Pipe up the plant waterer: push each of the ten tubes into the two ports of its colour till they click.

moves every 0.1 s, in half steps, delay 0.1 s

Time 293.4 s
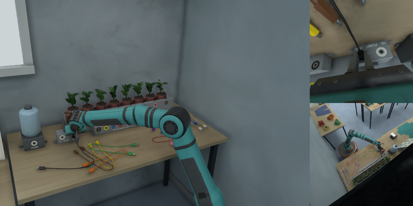C524 R389717608468577555413500450016

hold
R503496499500500500500
hold
hold
hold
R503496499500500500513
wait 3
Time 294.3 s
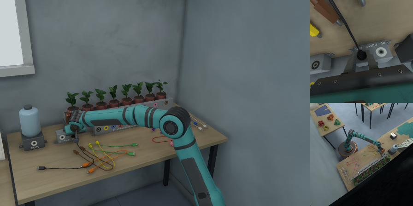C524 R389717608468577555413500450029

R504494498
R508482491
R521466480502502501500
R549446471502508501500
R586438475500516500500
R623444493499528502500
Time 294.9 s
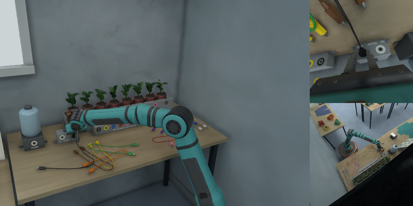C524 R393712605469577556412500452029

R649462518499538502500
R663480535500546500500
R670492546500548500500
R671496550501550498500
R673498550500550500500
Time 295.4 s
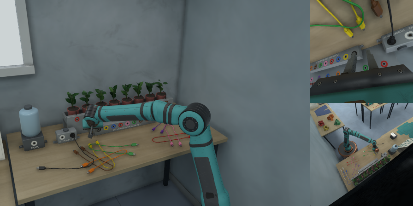C524 R422706609484577562403499476029

R673498551500550498500
R673496551500550500500
R673496551500550498500
R674496549500550498500
R673498548500550498500
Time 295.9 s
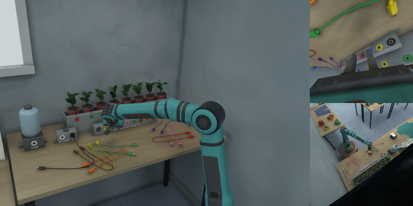C524 R455706619505577564400499509029

R672498549500550498500
R672498548500550500500
R672498548499550498500
R672496546499550498500
R671496546499550498500
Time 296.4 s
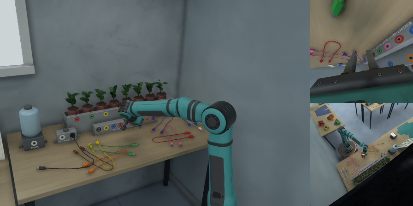C524 R488706628526577558409499541029

R670498545502550499500
R669498545502550499500
R672496544502550499500
R670496543499550498500
R670498544499550499500
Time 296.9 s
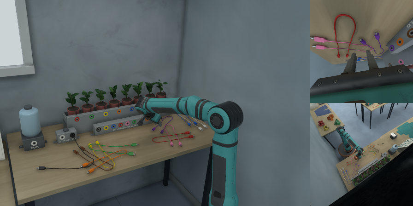C524 R521706637543577547427499569029

R667498544499550499500
R668500544501550498500
R662504541501548498500
R652516537501544498500
R628530530499538497500
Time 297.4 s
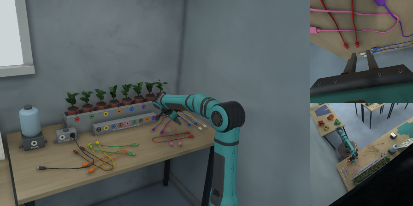C524 R554706646556577530454499589029

R586540519
R545538510
R516526504
R504512499500502500500
hold
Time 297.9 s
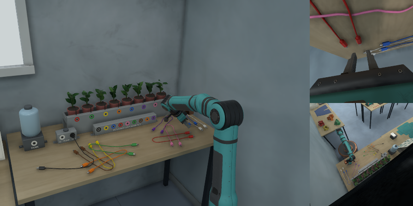C524 R567713649560577522466500594029

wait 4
R499496497
hold
R497496497
hold
R499498497
hold
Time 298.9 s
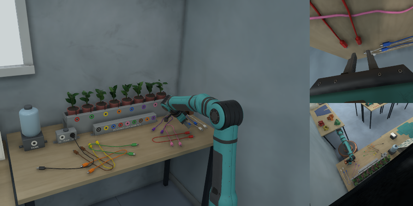C524 R567713649560577521467500594029

hold
R501508498
R501522496
R499544496503500499500
R499560496
R499560496
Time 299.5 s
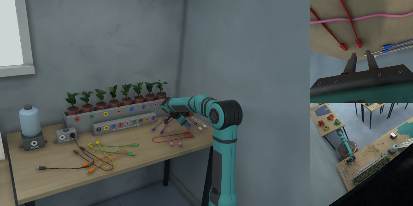C524 R567717649560577522467500594029

R501548498
R501528498
hold
hold
hold
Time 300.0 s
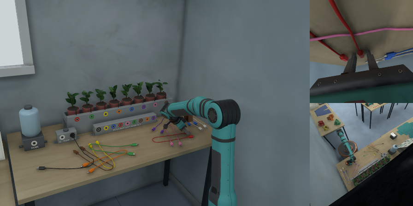C524 R567725649561576522467499594029

hold
R499498497500500500471
hold
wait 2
R501488498
R501472498498500499500
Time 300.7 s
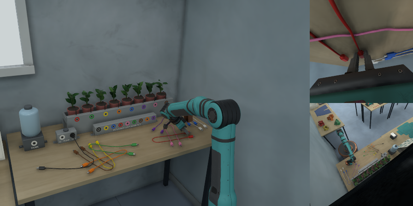C524 R567725649561576522467499594016

R499440496498498499500
R494402494498496499500
R482366485501488498500
R470340476501480496500
R458328469504470495500
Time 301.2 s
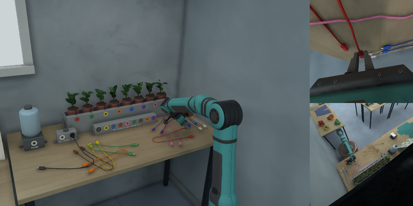C524 R566713648561576522465500594016

R450324464504464495500
R445324462505460494500
R443326459504460493500
R445324460504460493500
R449322465506460494500
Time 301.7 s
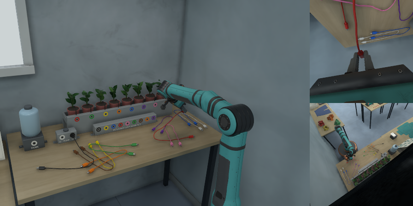C524 R557679642556573538444500583016

R457318470508460493500
R466316479509460492500
R474314484511460491500
R478312491513460490500
R482310491513462491500
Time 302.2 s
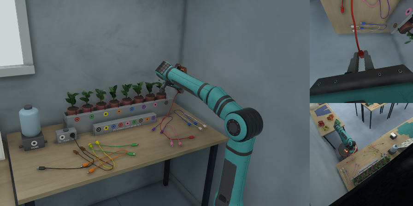C524 R548644637547569555424500565016

R482310493514464492500
R483312492513470494500
R483312492511474495500
R484312491510480497500
R485312492507484496500
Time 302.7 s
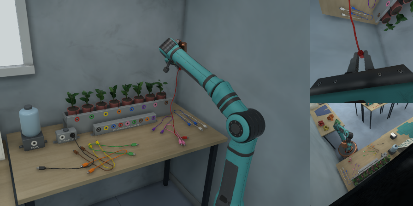C524 R544607635536562570411500545016

R490312494505486497500
R498314501505486498500
R522334521504482500500
R559368552504476500500
R595412582504470499500
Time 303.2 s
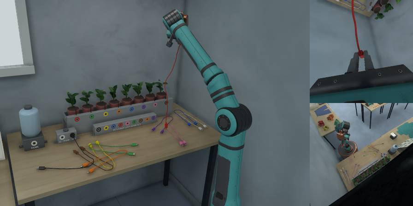C524 R542571634528559576406500535016

R621456603504466499500
R630486610502464499500
R633502612502464501500
R628514609502464502500
R615538606500462500500
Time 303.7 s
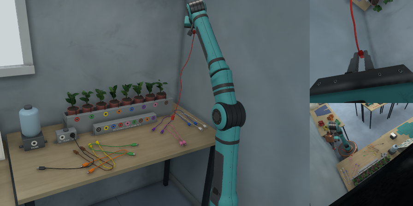C524 R563561653511558581401500513016

R577568588498462500500
R511600550496466500500
R450622509496474500500
R404634475494482500500
R384640461494486499500
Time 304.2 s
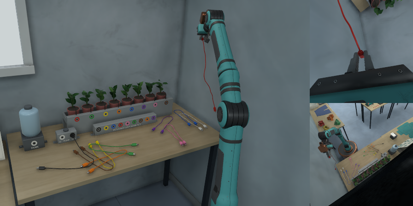C524 R575575669491560580401500489016

R379642458492486499500
R379640460492486499500
R379638458492486499500
R380638457492486500500
R380638457492486500500
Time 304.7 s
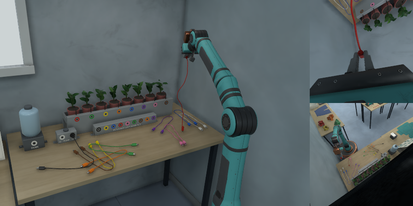C524 R552603662485563576402500480016

R379638456492486500500
R378638458492488498500
R379638458492488498500
R381636458492488498500
R381636457492486498500
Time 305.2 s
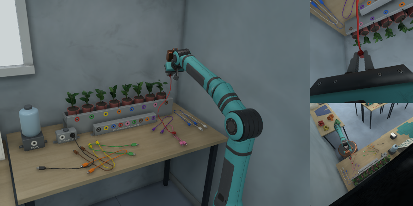C524 R528631655479567572404500472016

R381638459492486498500
R381638459492486497500
R381638458492486499500
R381636458492486499500
R381636458492486499500
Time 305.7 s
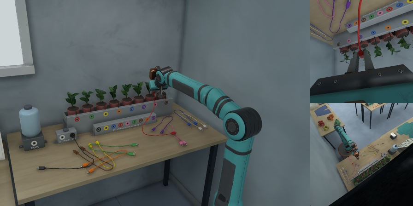C524 R504658647474570566407500464016

R381638459493488497500
R382638460493488497500
R383638462493488497500
R385640468493488497500
R392642480494488499500
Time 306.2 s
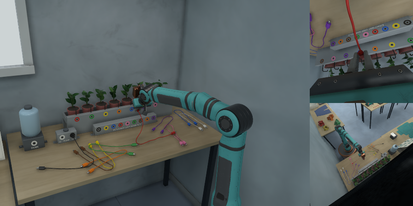C524 R480686640471574560410500456016

R405638501496490500500
R426624520
R451596528
R472562526500498500500
R488532514
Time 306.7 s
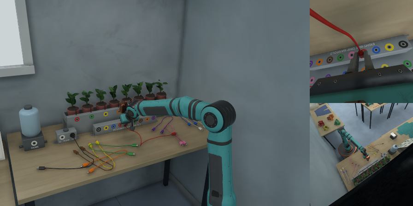C524 R462712640468576556413500451016

hold
hold
R502498501
hold
hold
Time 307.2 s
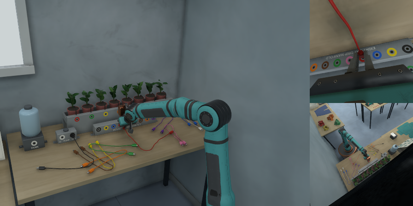C524 R461717642468576556413500450016

R497498505
R494500510
R491500516
R492500518
R490498522502500501500
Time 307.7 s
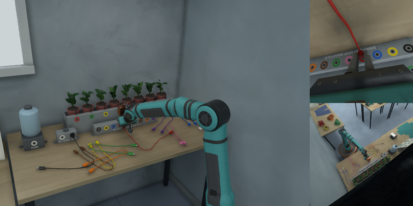C524 R460717643468576556413500450016

R487496527503500502500
R485496530505500503500
R484496532507500504500
R486496529508500507500
R488496525508500507500
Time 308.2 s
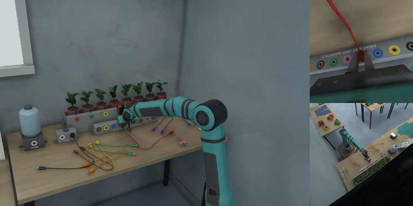C524 R458717646468576556413500450016

R495496509503500502500
R500496500500500500500
R501498498
hold
hold
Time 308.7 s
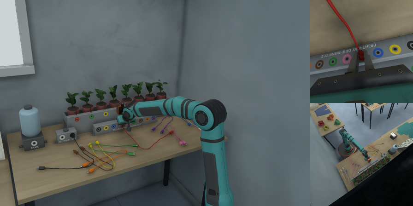C524 R458717647468577556413500450016

hold
R501496498500500500500
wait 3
R501496498500500500513
hold
hold
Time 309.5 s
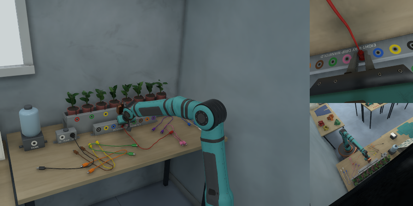C524 R457717647468577556413500450028

hold
R505494496
R509484489
R524466479502504501500
R551442467502514501500
R585426463502528501500
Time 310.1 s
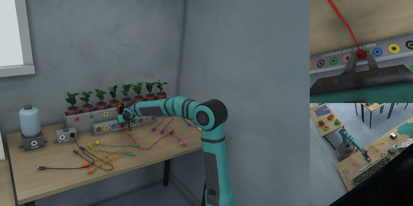C524 R458716646468577556413500450029

R626426473500550500500
R657436489500568500500
R677450503498580499500
R685458510500586500500
R689460513500590500500
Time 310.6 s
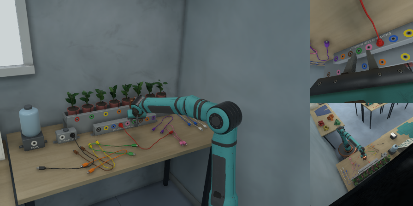C524 R482703642487576563402499480029

R692462512500590498500
R691462511500592498500
R690462508500592498500
R689460506499592498500
R684460504499588498500
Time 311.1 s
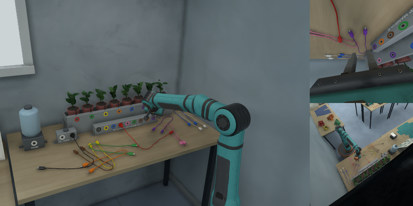C524 R518696644524577559408499539029

R675462502499584498500
R653468500499576498500
R617476499499560499500
R579482499500540497500
R546490498500522497500
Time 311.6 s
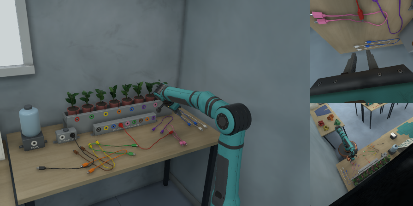C524 R551689645551577538442499581029

R520494499
hold
hold
hold
R494508499498498499500
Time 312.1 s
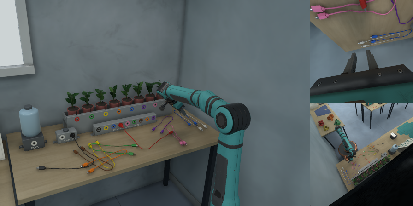C524 R556688645555577533450499586029

R485522498499494497500
R468548500500486496500
R452572502504478493500
R437596503505472491500
R430608504507468493500
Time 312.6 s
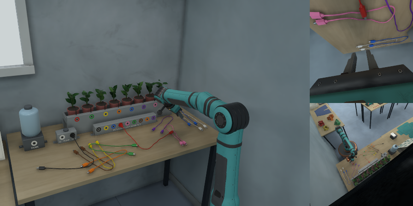C524 R551696646555575537443500582029

R437610502506470495500
R449606500505476497500
R467594498
R482582499501492499500
R494562497
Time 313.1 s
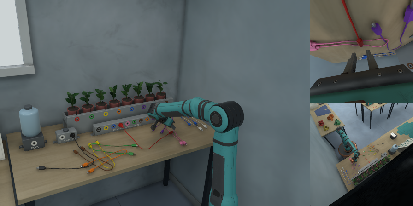C524 R540717646551571548431500572029

R500540497
R501522499
hold
hold
hold
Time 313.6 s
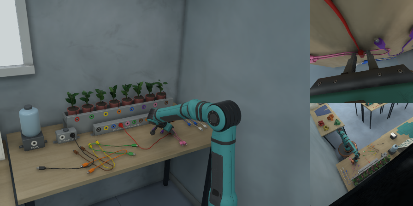C524 R540724646550571549430500571029

hold
R500498497500500500471
hold
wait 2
R501488499
R501474499501500501500
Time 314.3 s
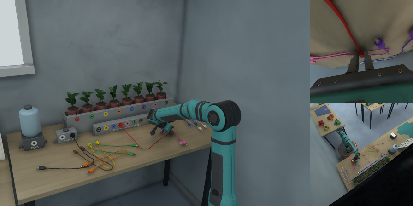C524 R540724646550571549430501571016

R490448496501496501500
R469418492501492501500
R432406483501482501500
R388416475499470501500
R355440466499460501500
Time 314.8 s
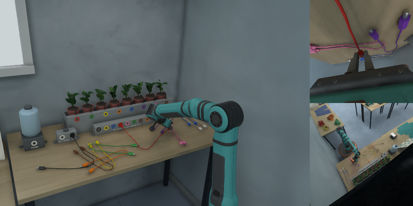C524 R536714646548571551427500569016

R331462462498454501500
R324474459497452502500
R321478458497450502500
R319480458497450502500
R319478457497450504500
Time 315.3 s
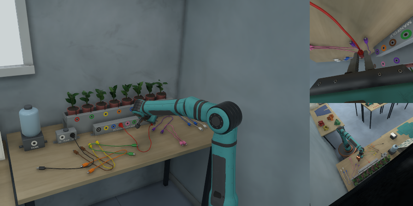C524 R505706639531572561411500545016

R319480457497450503500
R320480457497450503500
R320480456497450503500
R319480455496450503500
R320480456496450503500
